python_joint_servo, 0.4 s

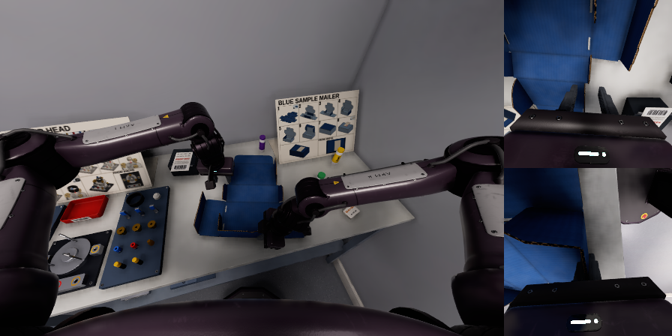R joints 90 38 -120 124 -41 -17 77, 340 -30 25, 8 37 -93, -100 3 -7, 3. L joints 89 35 -92 100 -80 -11 151, 516 112 121, 20 -5 -98, 6 100 -4, 40. Torso joints 767. Base. Head 0 49. Camera 134 0 625, 66 0 -76, 0 -100 0
right.servo_j([1.578, 0.663, -2.095, 2.171, -0.722, -0.290, 1.339])
right.gripper.move(0.003)
left.servo_j([1.552, 0.607, -1.600, 1.737, -1.403, -0.187, 2.634])
left.gripper.move(0.040)
torso.move(0.767)
base.move(0.000, 0.000, 0.000)
head.move(0.001, 0.852)

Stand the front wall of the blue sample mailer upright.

right.servo_j([1.564, 0.659, -2.100, 2.156, -0.710, -0.291, 1.324])
right.gripper.move(0.005)
left.servo_j([1.552, 0.607, -1.600, 1.735, -1.403, -0.186, 2.633])
head.move(-0.001, 0.850)
